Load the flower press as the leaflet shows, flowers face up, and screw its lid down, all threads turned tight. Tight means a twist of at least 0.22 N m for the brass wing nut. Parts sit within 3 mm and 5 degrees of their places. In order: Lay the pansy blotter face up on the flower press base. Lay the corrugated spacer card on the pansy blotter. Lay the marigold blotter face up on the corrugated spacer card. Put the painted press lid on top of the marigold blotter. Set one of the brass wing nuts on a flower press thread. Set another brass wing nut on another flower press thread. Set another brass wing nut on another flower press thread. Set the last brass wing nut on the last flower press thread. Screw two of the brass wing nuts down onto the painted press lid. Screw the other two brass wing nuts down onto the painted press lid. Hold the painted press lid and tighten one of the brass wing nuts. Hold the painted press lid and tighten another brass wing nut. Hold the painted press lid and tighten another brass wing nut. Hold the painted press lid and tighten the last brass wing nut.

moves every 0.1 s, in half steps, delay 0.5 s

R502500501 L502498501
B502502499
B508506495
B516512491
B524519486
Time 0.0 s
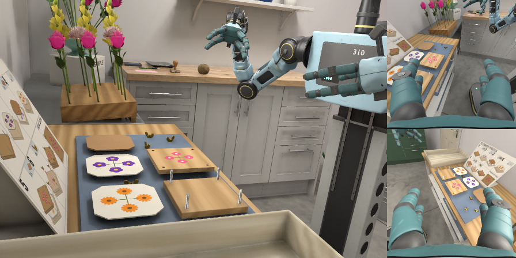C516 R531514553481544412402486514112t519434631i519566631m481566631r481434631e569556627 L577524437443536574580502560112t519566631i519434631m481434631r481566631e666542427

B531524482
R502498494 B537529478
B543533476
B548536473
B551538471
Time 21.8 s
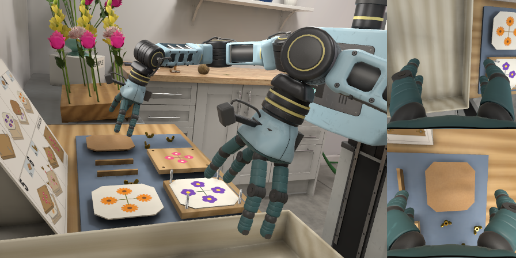C516 R452574500465594499468490594112t519419622i519581622m481582622r481418622e526521555 L523560368467594501469488594112t519566631i519434631m481434631r481566631e605526329

R482540495502500468500
R488540497501500479500
R496542500500500488500
R500542500
R502530501
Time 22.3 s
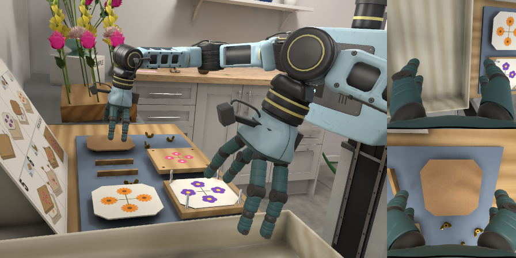C516 R447581500490600500467497594112t519419622i519581622m481582622r481418622e517524543 L523560368467594501469488594112t519566631i519434631m481434631r481566631e605526329

R502516501
hold
Rt500506504i500494504m500496503r500503502
Rt500512508i500488508m500489507r500509506
Ri500488508m500489507r500509506
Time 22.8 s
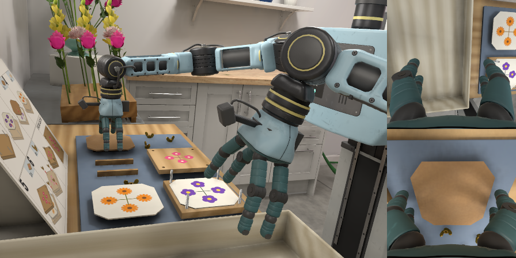C516 R446590500501600500467500594112t519419622i519581622m481582622r481418622e513527536 L523560368467594501469488594112t519566631i519434631m481434631r481566631e605526329

Rt500503502i500500499m500490505r500515507
Rt500503501i500496502m500495502r500504502
Rt500505502i500492503m500492503r500505502
R502502501i500491505
hold
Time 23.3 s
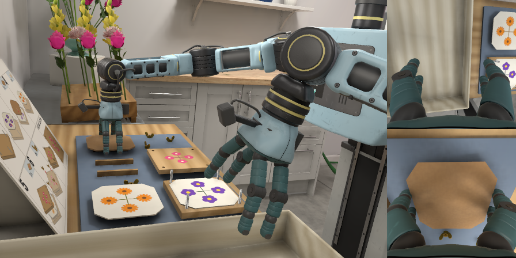C516 R446590500500600500467500594112t519425626i519577625m481577625r481424626e513527536 L523560368467594501469488594112t519566631i519434631m481434631r481566631e605526329

Ri500493504
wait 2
R502480501
R503454499
R509424494
R521410482
R550426456
R576452430
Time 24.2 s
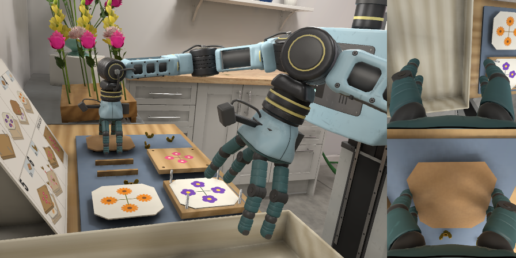C516 R446590500500600500466500594112t519425626i519576626m481576625r481425626e513527536 L523560368467594502469488594112t519566631i519434631m481434631r481566631e605526329

R595476411
R604490401
R608498398
R611500398
R611502398
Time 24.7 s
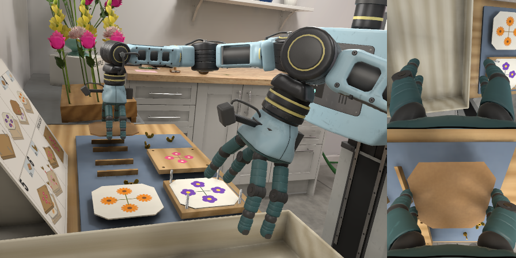C516 R452576494500600500467500594112t519425626i519576626m481576625r481424626e514523539 L523560368467594501469488594112t519566631i519434631m481434631r481566631e605526329

R612500396
R612500396
R612500396
R611502398
R611502398
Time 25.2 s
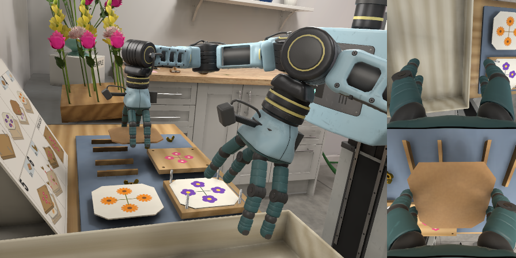C516 R472575474499600500467499594112t519425626i519576626m481576625r481424626e514524538 L523560367467595501469488594112t519566631i519434631m481434631r481566631e605526329

R611500398
R608500398
R603504402
R597508412
R580510428
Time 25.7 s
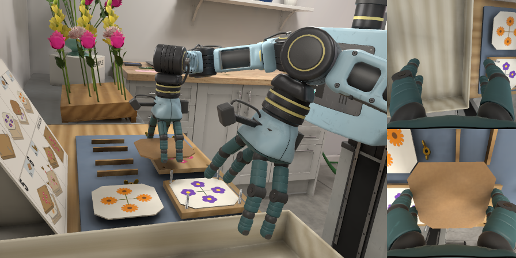C516 R494575453499600500467499594112t519425626i519576626m481576625r481424626e510528527 L523560367467595501469488594112t519566631i519434631m481434631r481566631e605526329

R561510446
R539506468
hold
R508500495
hold
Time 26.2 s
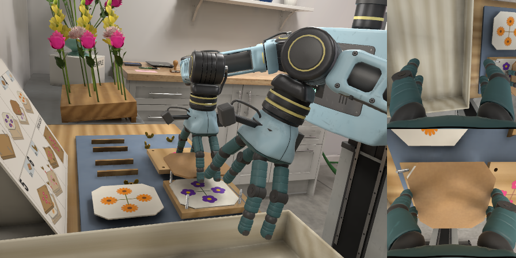C516 R513577434500600501467499594112t519425626i519576626m481576625r481424626e508531509 L523560367467595501469488594112t519566631i519434631m481434631r481566631e605526329

hold
hold
hold
hold
R500500504
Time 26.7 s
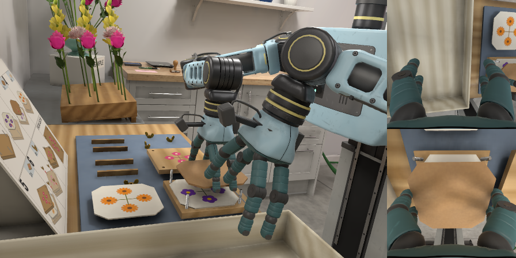C516 R518578429500600500467500594112t519425626i519576626m481576625r481424626e508532505 L523560367467594502469488594112t519566631i519434631m481434631r481566631e605526329

hold
hold
Ri500494502m500492504r500505502
hold
hold
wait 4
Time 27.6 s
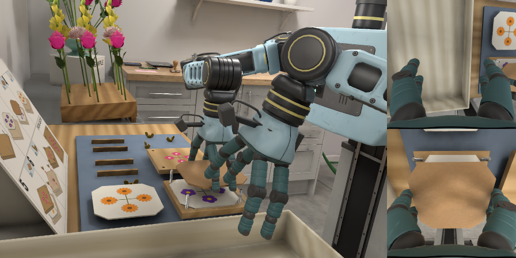C516 R518578430500600500467500594112t519425626i519576625m481576625r481424625e508532505 L523560367467594502469488594112t519566631i519434631m481434631r481566631e605526329

hold
R491510499
R483520496
R483532496
R489538498
R497542501
R499540502
R501528503
Rt500504502i500495503m500494503r500503502
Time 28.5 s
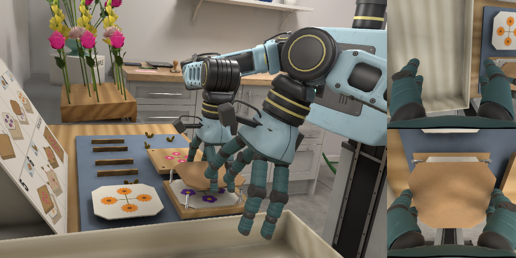C516 R516580429500600500467500594112t519425626i519576625m481576625r481425625e508533505 L523560367467594502469488594112t519566631i519434631m481434631r481566631e605526329

Rt500501501i500498501m500498501r500501501
Rt500499499i500501499m500501499r500499499
Rt500497498i500503498m500503498r500497498
Rt500495496i500505496m500505496r500495496
Rt500496497i500504497m500504497r500496497
